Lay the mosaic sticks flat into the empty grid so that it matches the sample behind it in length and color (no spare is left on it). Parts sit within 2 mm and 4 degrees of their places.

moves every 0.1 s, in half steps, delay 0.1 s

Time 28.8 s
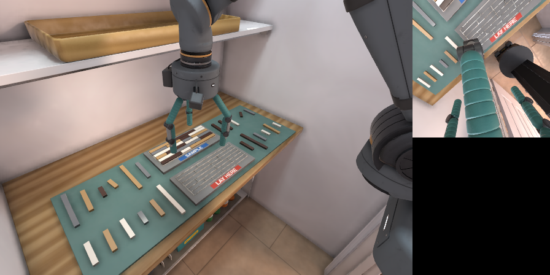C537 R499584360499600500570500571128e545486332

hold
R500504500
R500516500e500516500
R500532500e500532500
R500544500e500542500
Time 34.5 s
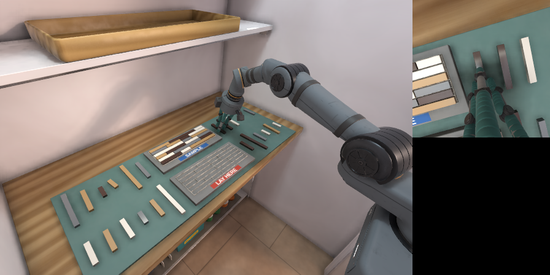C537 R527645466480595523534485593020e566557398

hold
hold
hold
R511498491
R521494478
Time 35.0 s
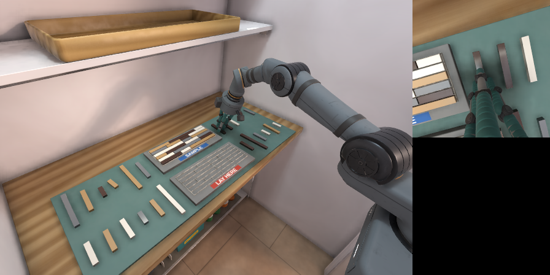C537 R527645465480595523534485593019e566556398

R532494467
R537496461
R540500458
R540500458
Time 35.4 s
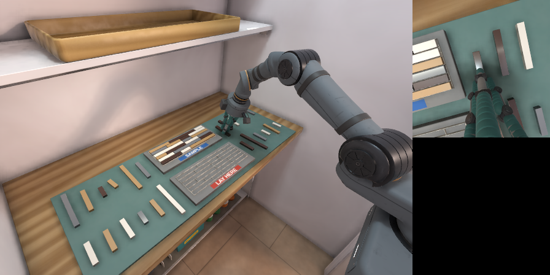C537 R533644459479595524535484592019e568545394

R533502465
R522504474499500499517
hold
R500500500
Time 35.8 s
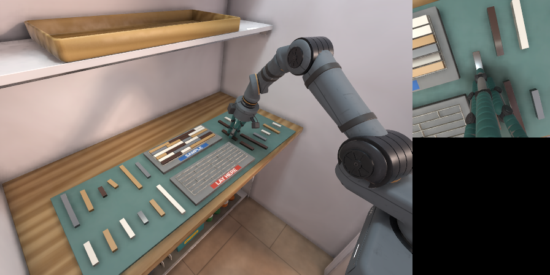C537 R540645451479595524534484593020e571537391

hold
R500498503
R501488501
R500478500500500500507
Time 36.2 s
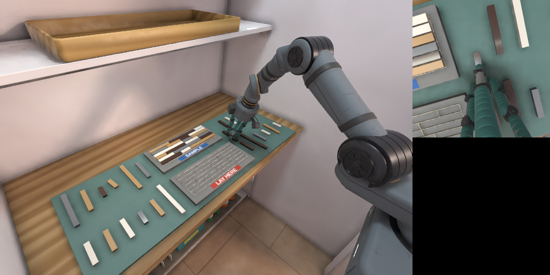C537 R540645452480595524534484593036e571537392

R500474500496506499500
R500476500493512496500
R503484500490518493500
R503492500487524490500
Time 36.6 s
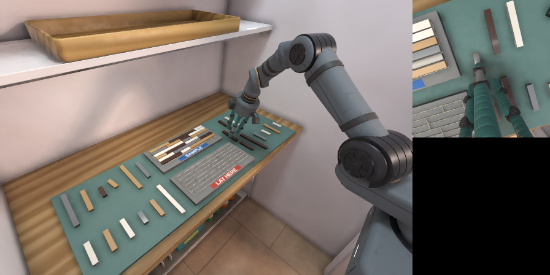C537 R540639452482596522538486591043e571535390

R504496501486528489500
R504498501487528490500
R504500501486528492500
R501500501484528493500
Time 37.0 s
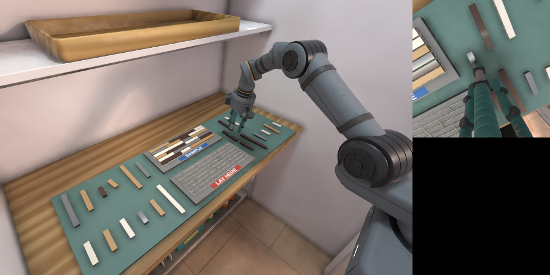C537 R541638452492599514555492583043e568540392

R501502501486528495500
R501504501486526495500
R503502500489520497500
R501502499493514499500
